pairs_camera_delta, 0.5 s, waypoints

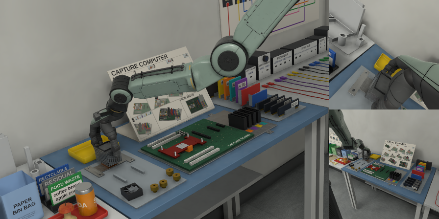R -197 133 1461, 11 93 36, -65 -20 73, 92, tips 19 1 149, 31 111 150, 8 112 150, -13 48 80. Base. Camera 1493, -11 -93 -36

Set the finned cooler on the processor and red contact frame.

position x=+0 y=+0 z=+0 rotation rx=+0.0 ry=+0.0 rz=+0.1 grip=-14 thumb thumb_x=+0 thumb_y=+7 thumb_z=+0 index index_x=+0 index_y=-9 index_z=+0 middle middle_x=+0 middle_y=-7 middle_z=+0 ring ring_x=+0 ring_y=+0 ring_z=+0 | base forward=+0 left=+0 turn_left=+0.0
